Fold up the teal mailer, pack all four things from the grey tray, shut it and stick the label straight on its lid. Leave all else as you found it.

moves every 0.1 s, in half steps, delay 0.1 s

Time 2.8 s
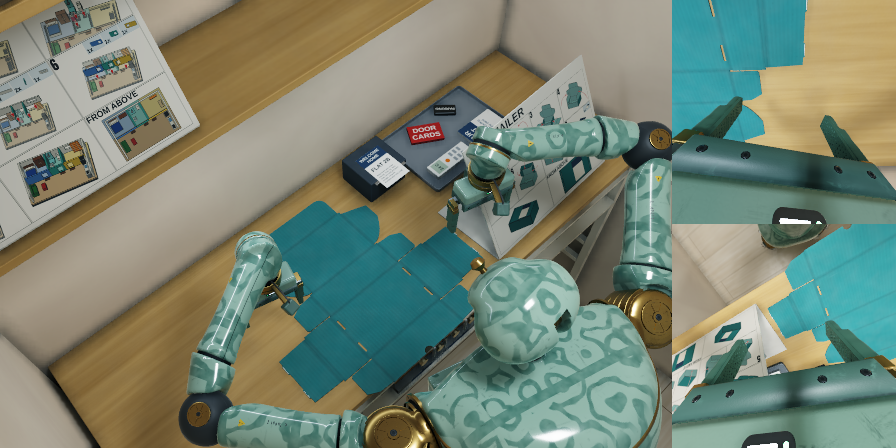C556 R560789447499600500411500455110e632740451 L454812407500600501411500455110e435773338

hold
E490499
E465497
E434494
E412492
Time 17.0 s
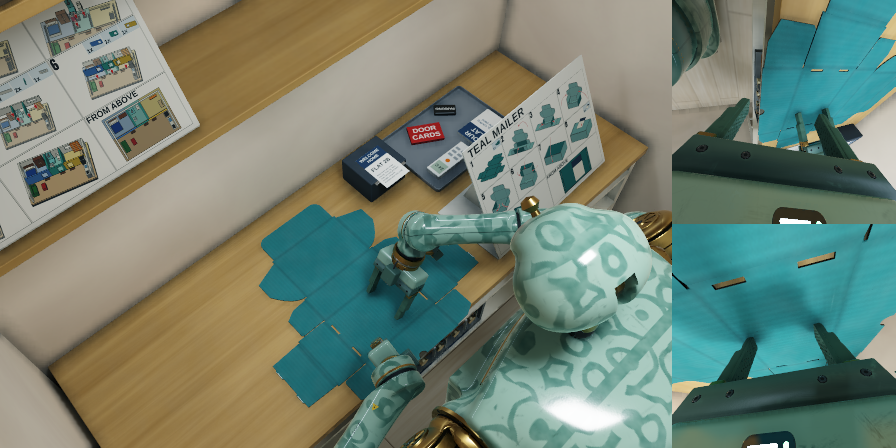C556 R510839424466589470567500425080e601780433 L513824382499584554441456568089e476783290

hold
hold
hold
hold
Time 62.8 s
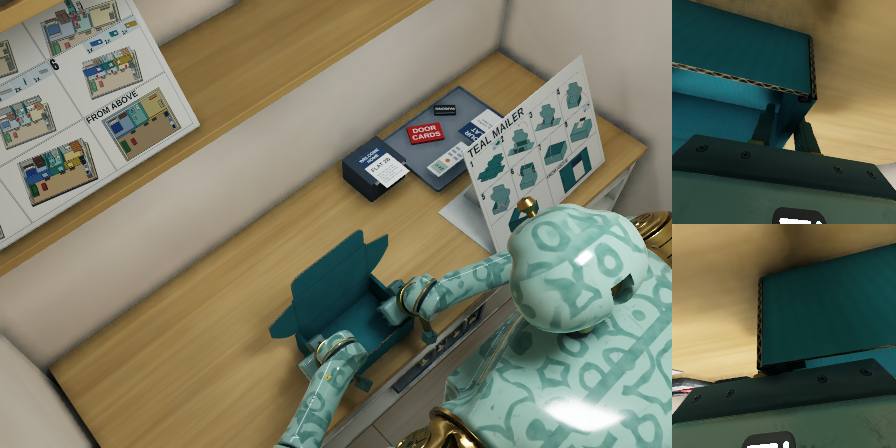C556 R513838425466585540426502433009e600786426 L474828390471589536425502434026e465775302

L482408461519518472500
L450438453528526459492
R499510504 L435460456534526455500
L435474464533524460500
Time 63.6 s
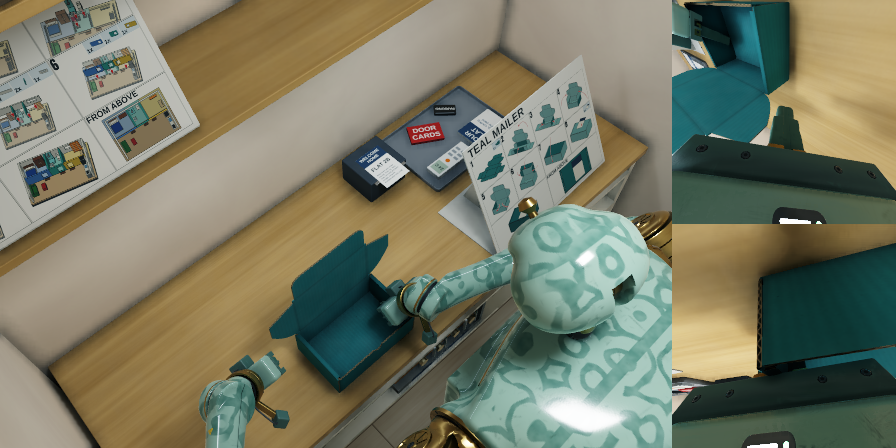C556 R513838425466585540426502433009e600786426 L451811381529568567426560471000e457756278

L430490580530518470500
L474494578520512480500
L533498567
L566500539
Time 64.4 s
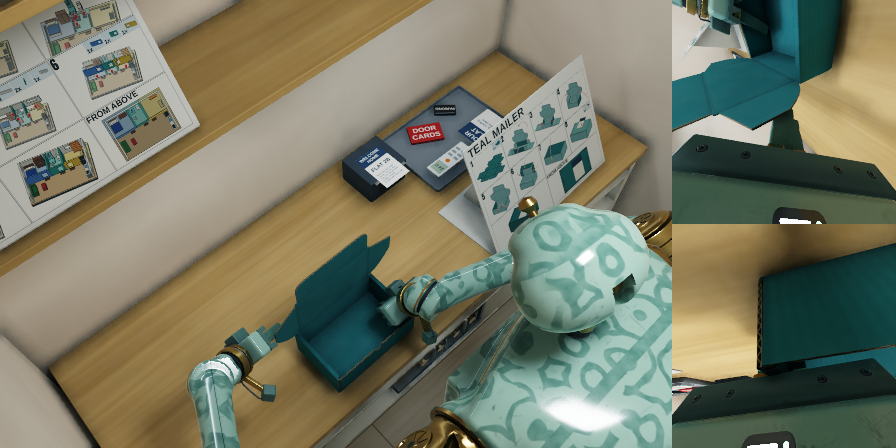C556 R513838424465585540427502432009e600785426 L460810393545552573434574488000e460765287

L577498460
L580498497
L572500534
L549500562
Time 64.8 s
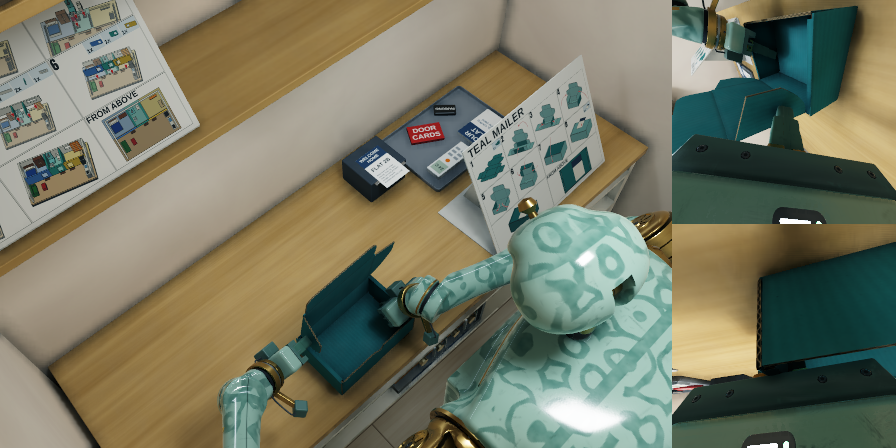C556 R513838424465585540427501432009e601785426 L476810393544552573434574488000e461765282

L524500575
L497500575
L480500567
L479500544
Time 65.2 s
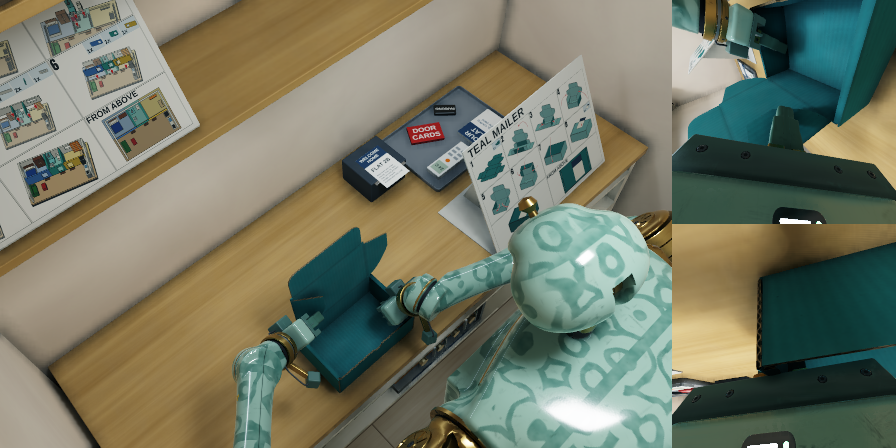C556 R513838425466585540425502433009e600786426 L476810406545552573434574488000e461769295

L489498522
L495498506
hold
hold
R498502499509494502510 L527498460e495490456
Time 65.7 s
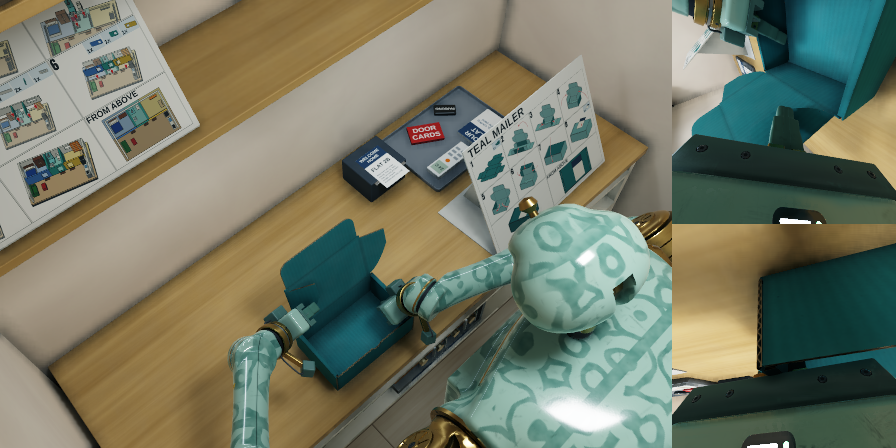C556 R513838425467585540424502435009e600786425 L475810408545552572434574488000e461769298

R498498499509494502511 L555498416499498502510
R501496498 L551500386493494510509
R501492498506498502510 L525500379484490518521
R500462500 L493504380474482528500
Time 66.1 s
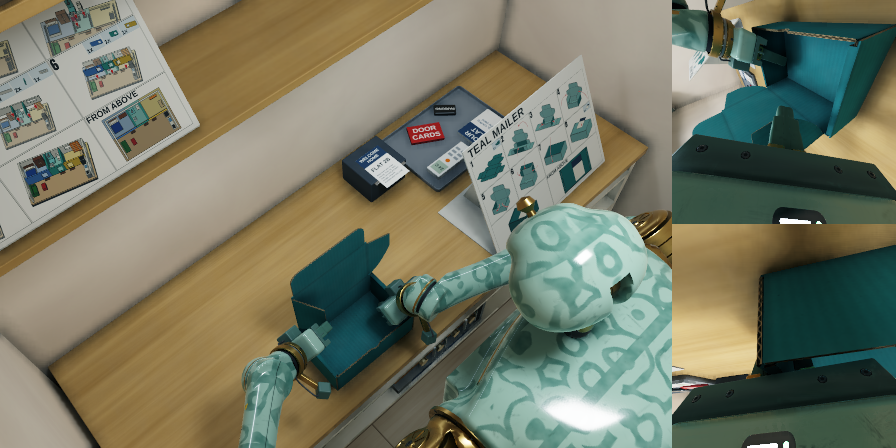C556 R513837425466584542426504433030e600786426 L483810387538559571430569481000e459761278

R499424502e498492509 L467506388467476538531
R504398501500496497500e493490512 L452508407465474544500
R511394498493494492511e490490510 L446512425464472548538
R529418494483486480500e493492510 L441514436464472548500
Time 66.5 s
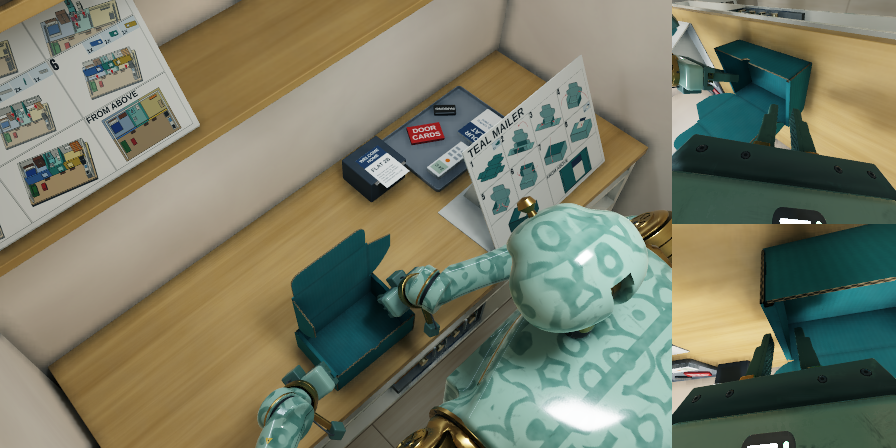C556 R514821425466585541427504432041e600785428 L476811369510579561421543457040e459750266

R547448490474478468510e498488516 L442510444468472546500
R557472488468474463500 L464506465480482530500
R560484487466472462509 L485500486
R558488486466472462500e500458547 L498500496498498503500
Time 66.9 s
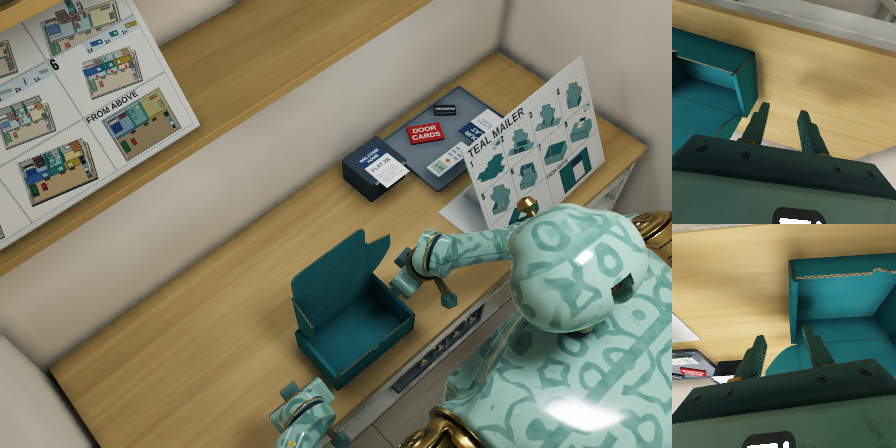C556 R524811422481596519440504420060e600781432 L467813360480587545421514440040e459752267

R556488489469474464500e499442562
R538490493481484476500
R517496498491494488500
hold
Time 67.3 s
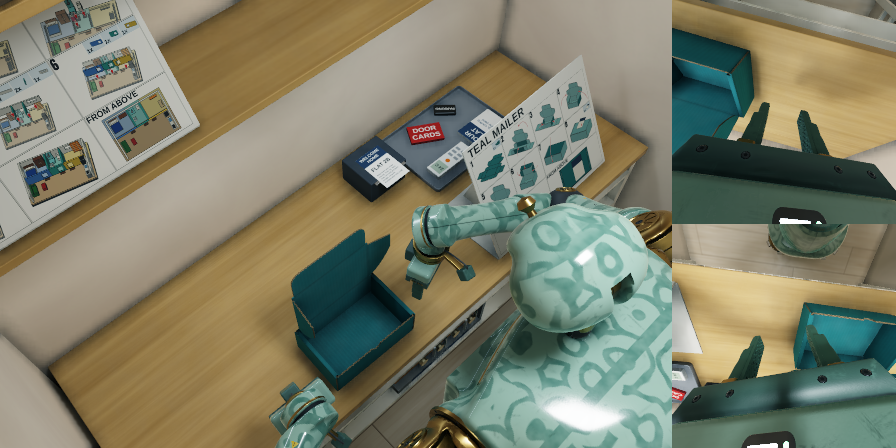C556 R533809421499600501453501412060e600773440 L467813360479587545422513439040e459752267

L498500499
hold
Re499472524
Re496442545
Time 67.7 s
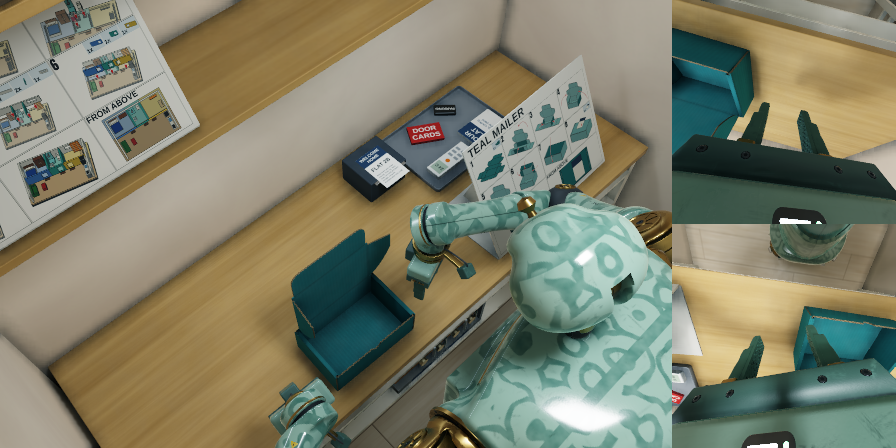C556 R533809420500600501453500412060e600771442 L467813360479587545422513439040e459752267

Re494426551
Re491424546
Re484422541
Re482418537
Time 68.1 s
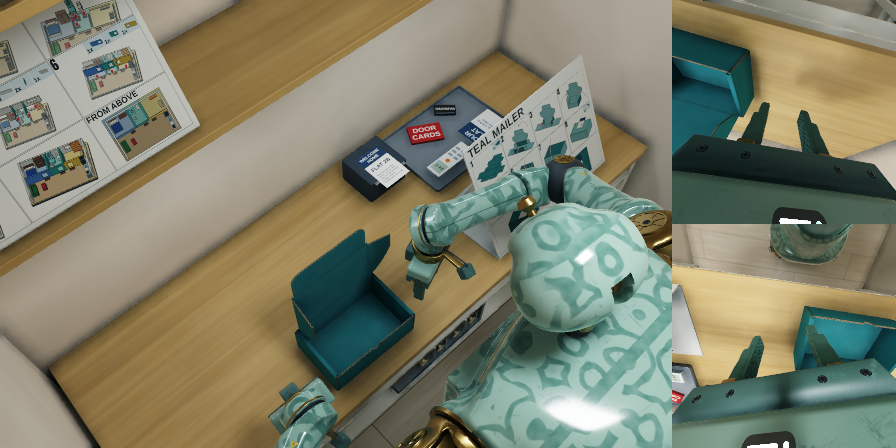C556 R533809420500600501453501412060e598755452 L467813360479587545422513439040e459752267

Re480420530
Re478420523
Re475418516
Re470414510
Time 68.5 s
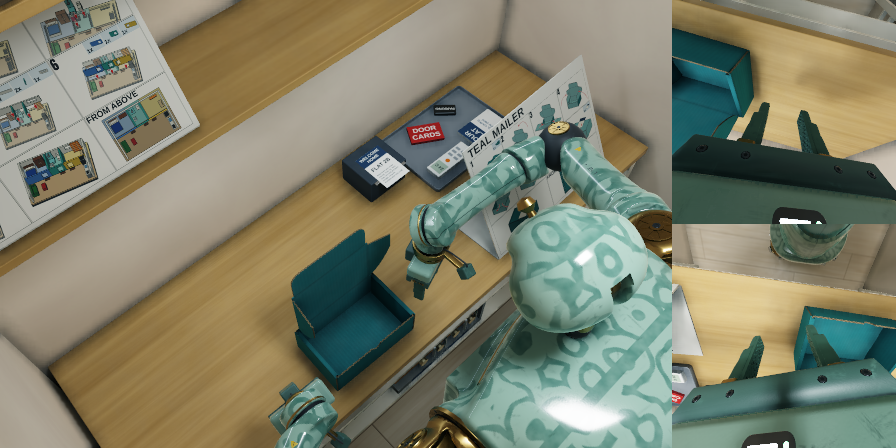C556 R533809420500600501453501412060e593738457 L467813360479587545422513439040e459752267

Re465412504
Re464416498
Re468428493
R502498501e478452493
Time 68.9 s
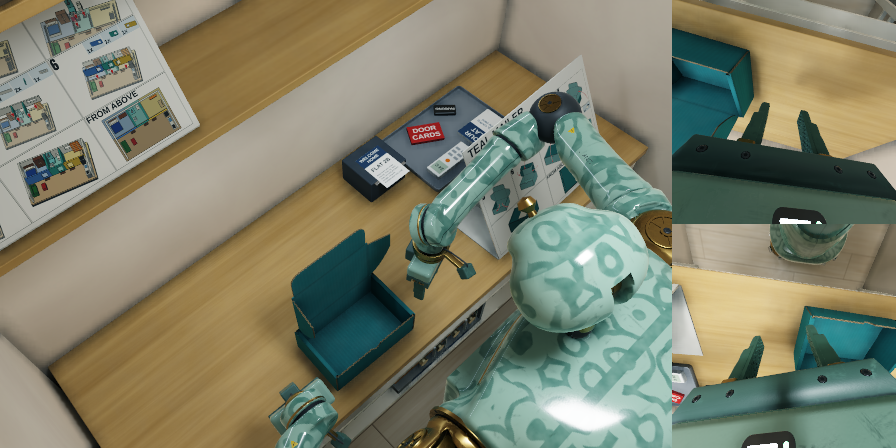C556 R533809420500600501453501412060e586721457 L467813360479587545422513439040e459752267

Re492482497
hold
hold
hold
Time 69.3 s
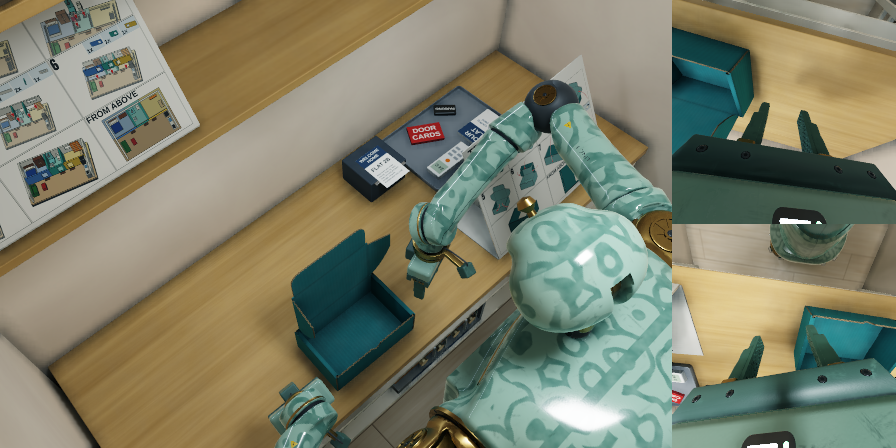C556 R533809421500600501453500412060e585719457 L467813360479587545422513439040e459752267

hold
R501500498500502500500 B500499501
L499498502 B500498503
R501500498500502500500 L496498505500502500500 B499497504
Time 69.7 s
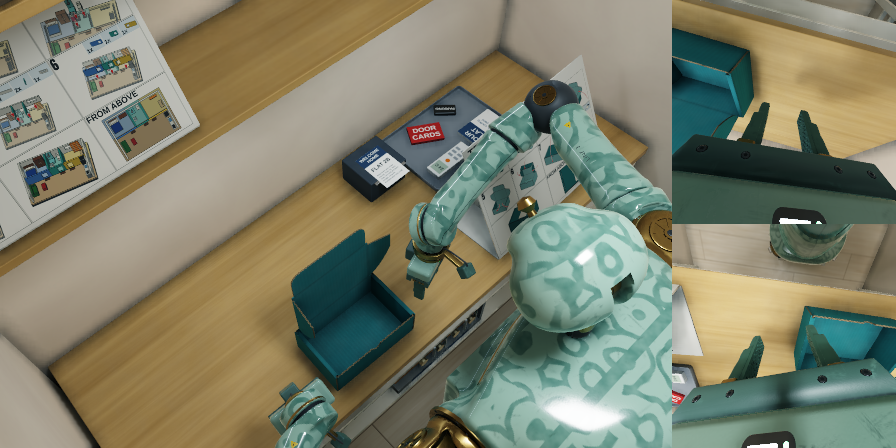C556 R533809421500600501453500412060e585719457 L467813360479587545422513439040e460752267

R501498498500502500500 L495500506 B499497505
R501498498500502500500 L496500505500504500500 B499496506
R501498498500504500500 L494498505 B499495508
R500500500500504500500 L492498507500504500500 B498494509
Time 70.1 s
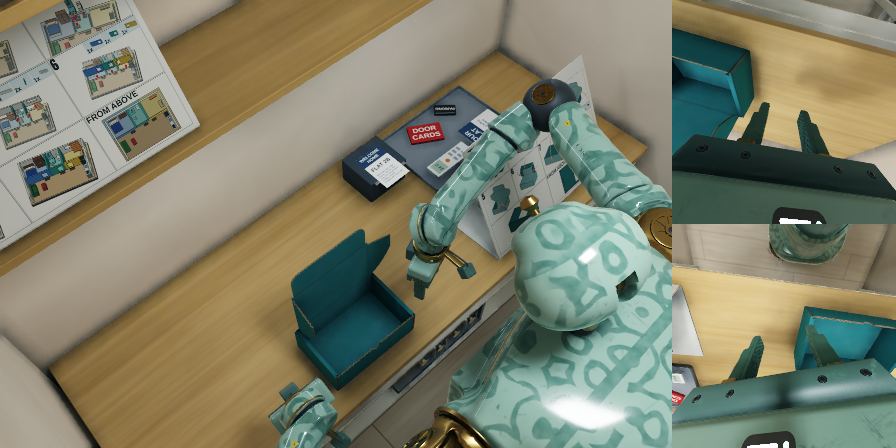C556 R533809420500600501453501412060e584719458 L467813360480587544422513439040e462752266

R501500498500504500500 L493498509500504500500 B498493510
R500500497500504500500 L491500508500504500500 B498492511
R500500497500506500500 L490500510500504500500 B498491512
R501500498500506500500 L490500512500506500500 B498491513
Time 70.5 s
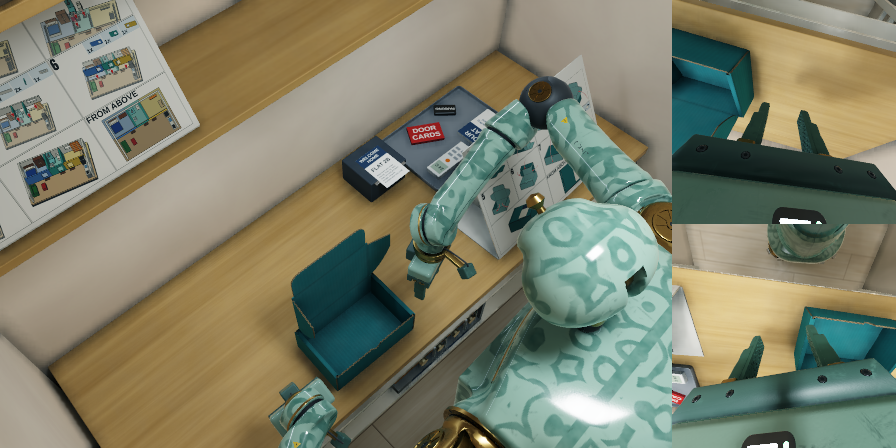C556 R533809420500600501452501412060e583719460 L467813360480587544422513439040e467752265

R501500498500506500500 L488498514500506500500 B498490514
R500498497500506500500 L487498512500506500500 B498489516
R500498497500506500500 L487500512500508500500 B498489517
R501500499500508500500 L485500514500508500500 B497488517
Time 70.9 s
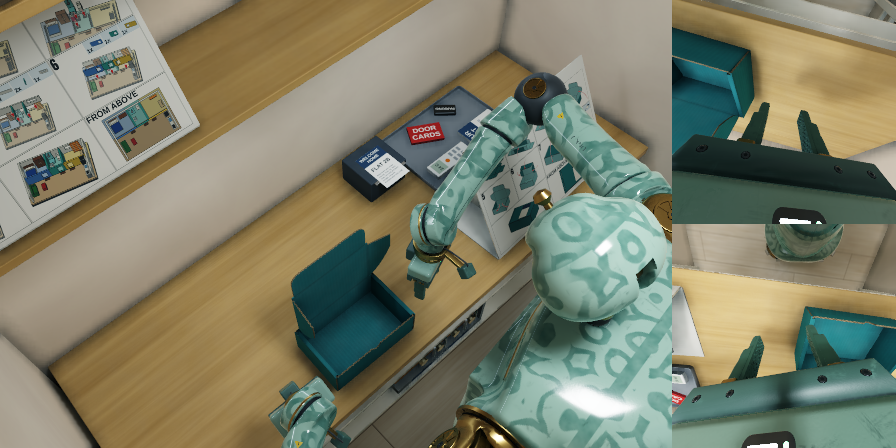C556 R533809420500600501453501412060e580718462 L467813360480587544421512440040e473752265

R500500497500508500500 L484500515500508500500 B497487518
R500500497500508500500 L485498516500508500500 B497487519
R501498499500508500500 L485498519500508500500 B497487520
R500500497500508500500 L483500517500508500500 B497486521
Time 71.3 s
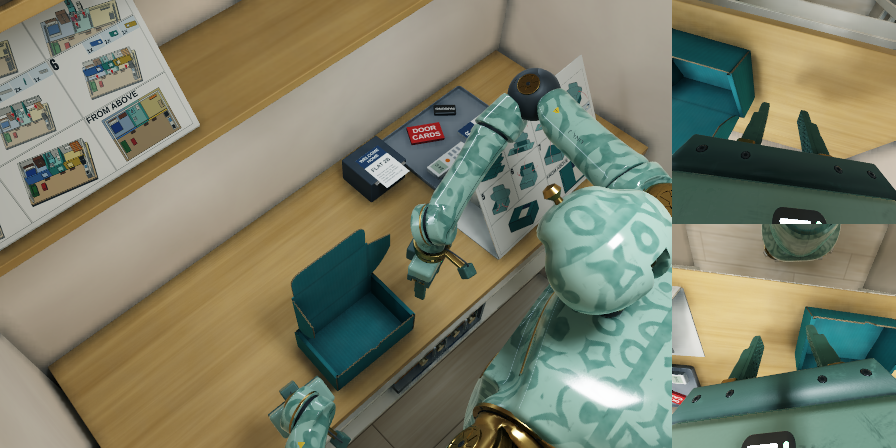C556 R533809420500600501452501412060e578718465 L467813361480588544421513440040e481753265

R501500496500508500500 L481500518501508501500 B497485522
R503500497500510500500 L483498519501510501500 B497484522
R501498499500510500500 L482498519500510500500 B497484522
R500498497500510500500 L480498520500508500500 B496484523
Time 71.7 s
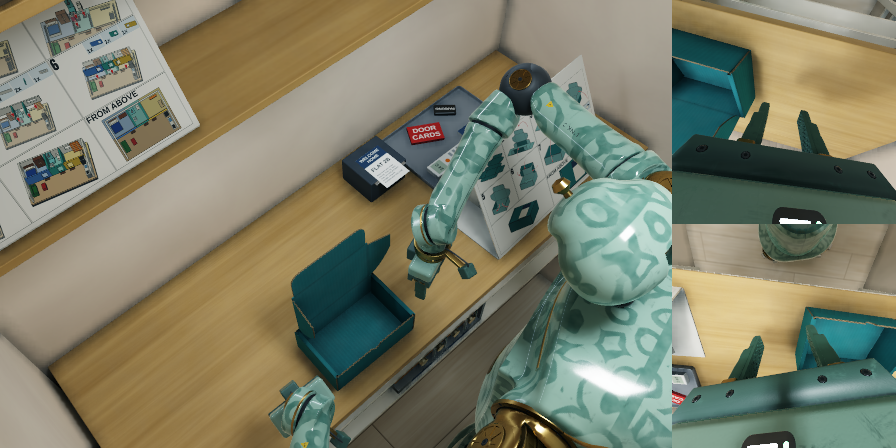C556 R534809421500600501452501412060e575718468 L467813361480587544421513440040e490754266

R499500496500510500500 L480500520500510500500 B496484524
R501500494500510500500 L480500519500510500500 B496483525
R500500497500510500500 L479498519500510500500 B497483525
R502500499500510500500 L480498523500510500500 B497483525
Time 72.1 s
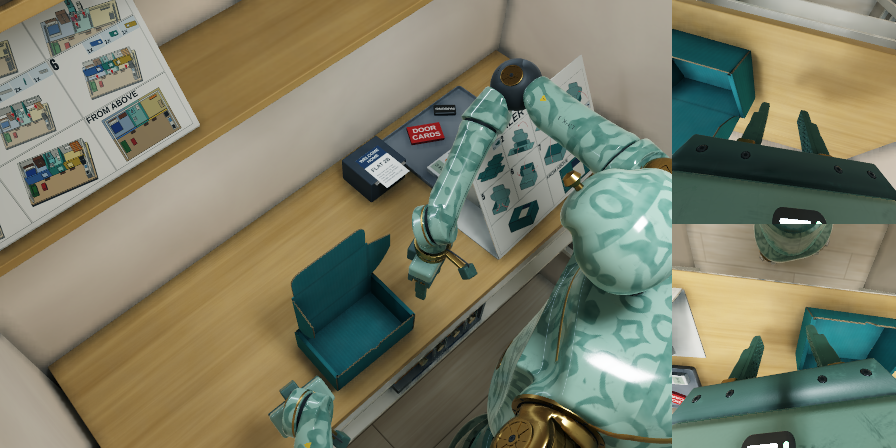C556 R534809421500600501451501413060e570718471 L467813361480587544421513440040e499755268

R500498497500510500500 L479500523500510500500 B496483525
R499498496500510500500 L479500522500510500500 B496482525
R499498496500510500500 L479498519501510502500 B496482525
R501500497500510500500 L480498520501510502500 B496483525
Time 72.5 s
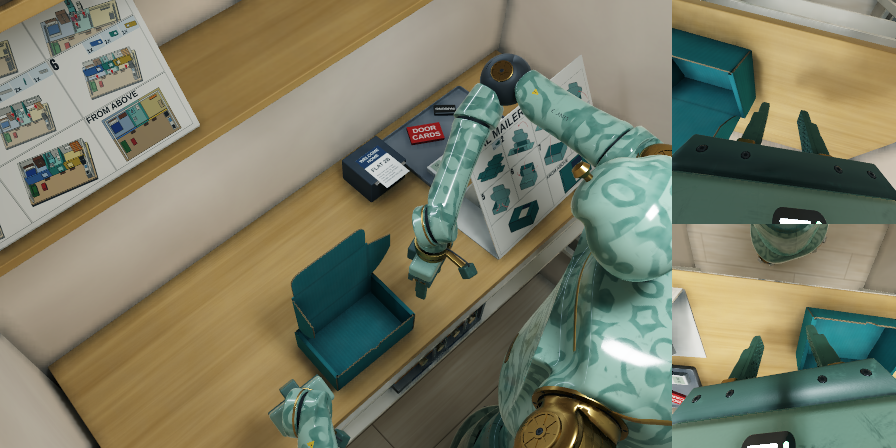C556 R534809420500600501451501413060e566718474 L467813361480587545421513440040e508757271

R501500497500510500500 L478500521500510500500 B496483525
R500500496501510502500 L477500521500510500500 B497482525
R501498497500510500500 L480498521500510500500 B497482526
R501498497500510500500 L480498522500510500500 B496483525
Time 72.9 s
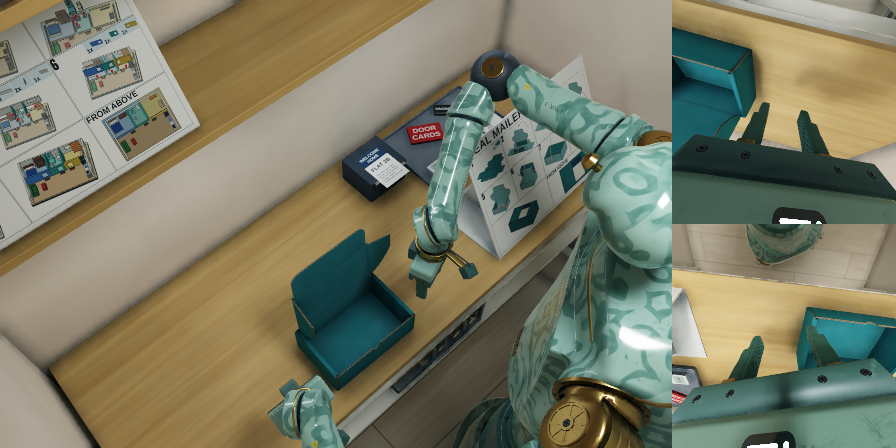C556 R534809421500600501451501413060e562717476 L467813361481587545421513440040e516758276

R501498497500510500500 L480498522500510500500 B496483524
R500500496500510500500 L480500519501510502500 B496483524
R500500496500510500500 L481500520501510502500 B497484524
R501500497500510500500 L481498520500510500500 B497484524
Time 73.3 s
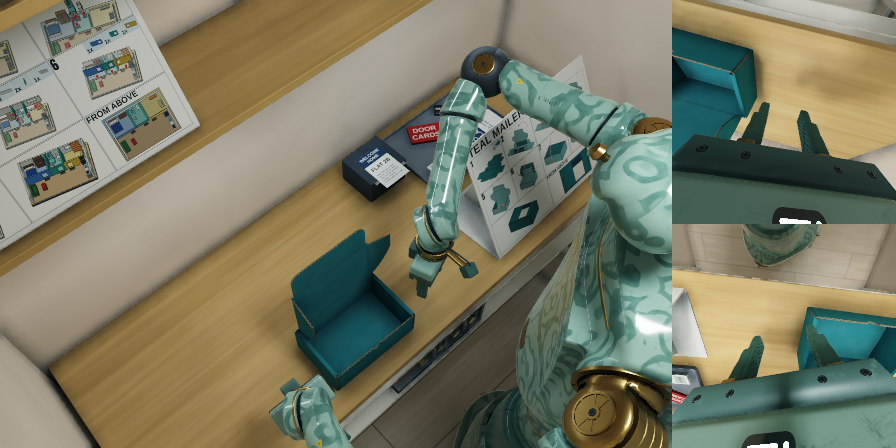C556 R534809421500600501451501413060e558717478 L467813362480587545420513441040e524759281

R499500498500510500500 L480498520500510500500 B497484523
R501500497500510500500 L482500519500508500500 B496485522
R501498497500510500500 L483498517500508500500 B497485521
R500498496500508500500 L485498516500508500500 B497485521
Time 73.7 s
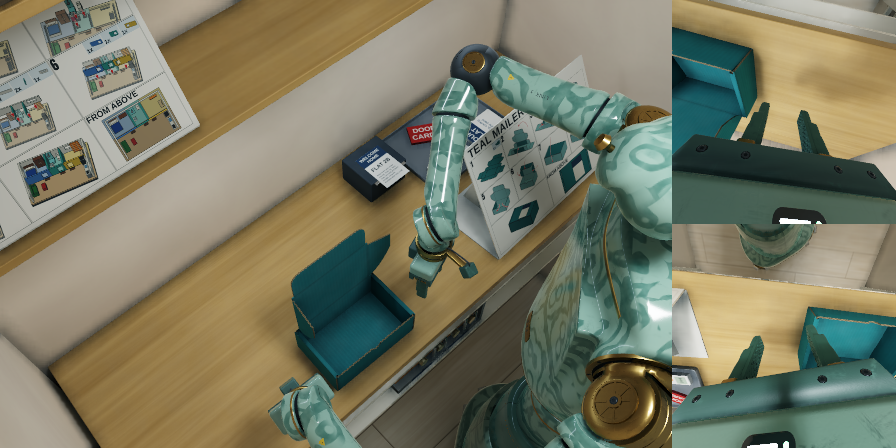C556 R535809421500600501450501413060e554717479 L467813362481587545420513441040e530759287

R499500496498508501500 L483500517500508500500 B497486521
R499500498498508501500 L483500517500508500500 B497487519
R501498497500508500500 L484498516501508502500 B497487518
R501498497502506499500 L486498515499506503500 B497488518
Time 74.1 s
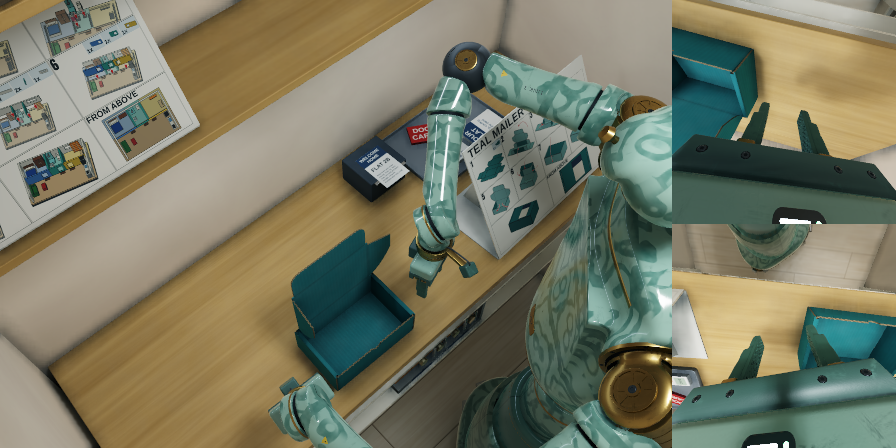C556 R535809421500600500450500413060e550717481 L467813362481587545420513441040e535759293

R501500498500506500500 L488500514500506500500 B498489517
R499500498500506500500 L489500512500506500500 B498489516
R499500498500506500500 L487498512500506500500 B498490514
R502500499501506502500 L488498511500506500500 B498491513
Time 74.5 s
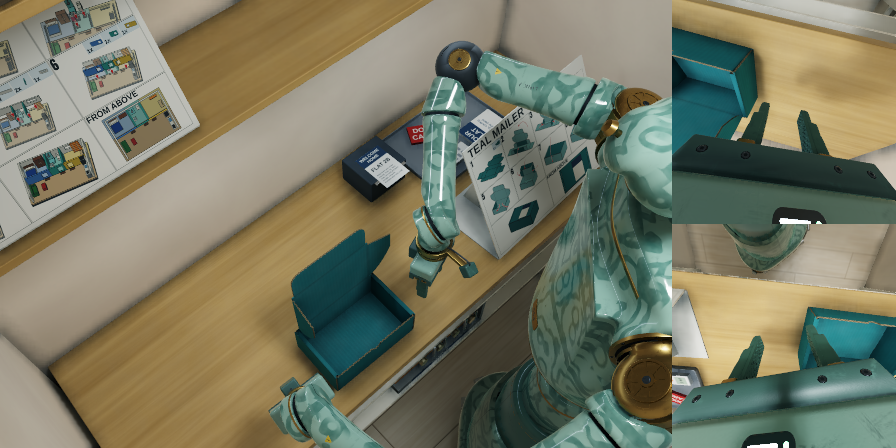C556 R534809421500600500451501413060e547716481 L467813362481587545420513441040e539759298

R501498498500506502500 L490498511500504500500 B498491512
R501498498500504500500 L492500508500504500500 B498492512
R500500498500504500500 L492498510500504502500 B498493511
R500500500500504500500 L493498508500504502500 B498494509
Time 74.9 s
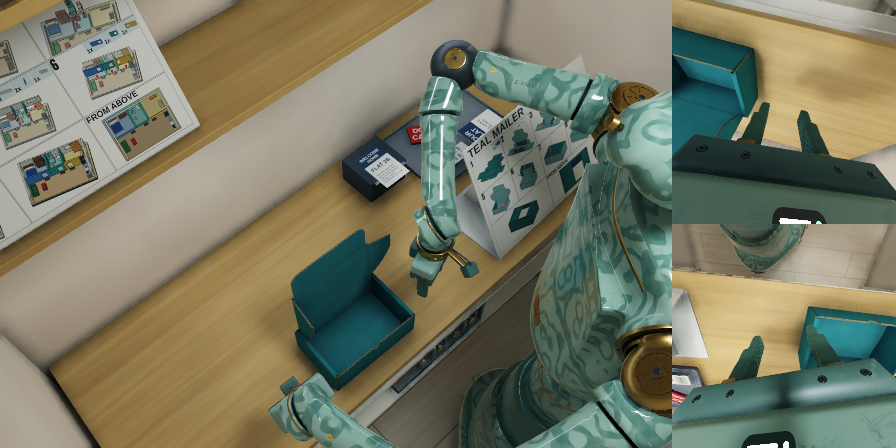C556 R535809421500600501450500413060e545716482 L467813362481587545420513441040e541758303

L495498505 B499495507
R502498500500502500500 L495498505500502500500 B499496506
R502500498500502500500 L495500505 B499496506
R500500498500502500500 L496500503500502500500 B499497504
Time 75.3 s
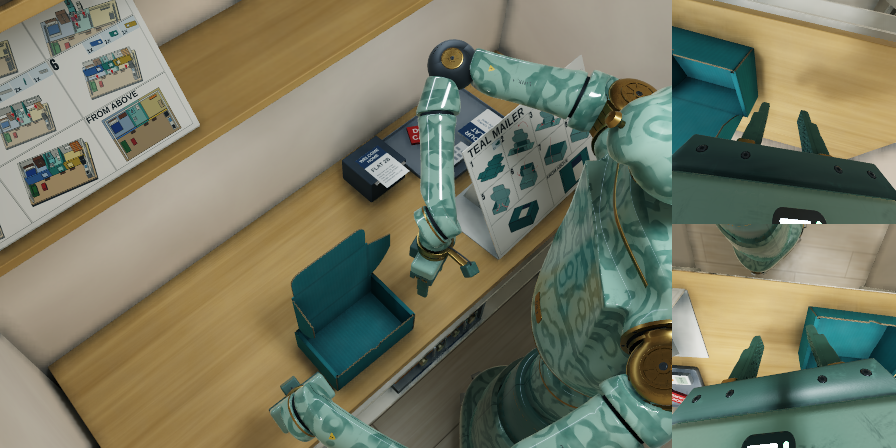C556 R535809421500600501451500413060e544716482 L467813362481587545420513441040e542758305

B500498503
L500498502
hold
hold
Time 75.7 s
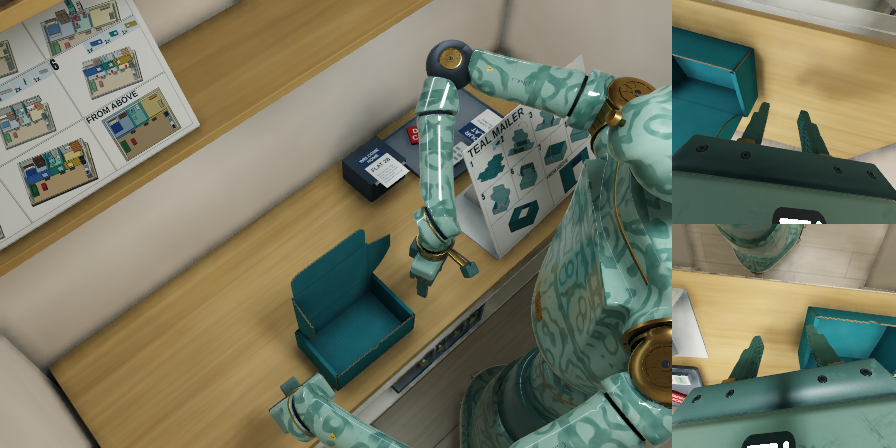C556 R535809421500600501451500413060e543716482 L467813362481587545420513441040e543758306

hold
R493484552500472500519
R485470605500444500538
R484464629498432500500
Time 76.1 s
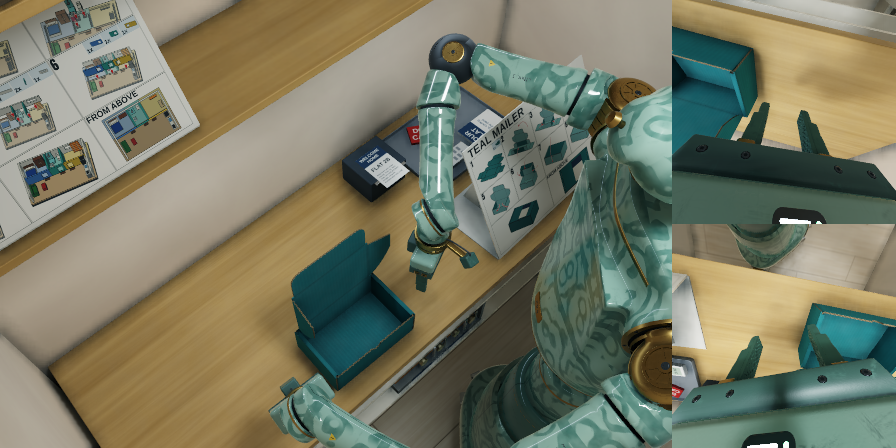C556 R533806431499600501468500405096e548714492 L467813362481587545420513441040e543758306

R482466630500434498512
R469470628500436500500
R456478624500442500500
R444488623502450500500
